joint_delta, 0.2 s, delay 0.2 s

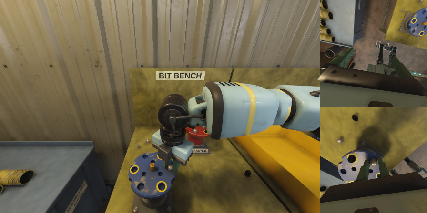R joints 144 18 -102 101 -70 82 -63, 466 -34 147, 1 0 -100, -62 -79 -1, 26. L joints 36 133 36 113 -33 100 -138, 314 296 384, 0 0 -100, 0 -100 0, 110. Torso joints 337. Base. Head 0 24. Camera 229 0 472, 91 0 -41, 0 -100 0

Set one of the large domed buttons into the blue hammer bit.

R526478511470534518492501 L501500500499500501499500 T499 B500500500
